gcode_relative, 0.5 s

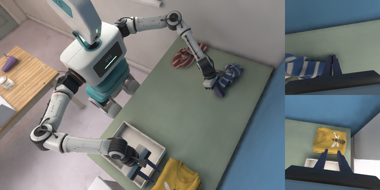R 638 -336 171, 47 -1 -88, -1 -100 0, 39. L 711 277 20, 55 -1 -84, -1 -100 0, 6. Base. Camera 770 -321 1004, -43 30 -85, 80 57 -20

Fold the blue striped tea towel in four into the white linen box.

T1 G91 G1 X-2.1 Y1.2 Z2.3 A0.2 B-0.5 C1.0 S42.4
T2 G91 G1 X-0.9 Y1.0 Z10.2 A0.0 B0.0 C0.0 S0.7
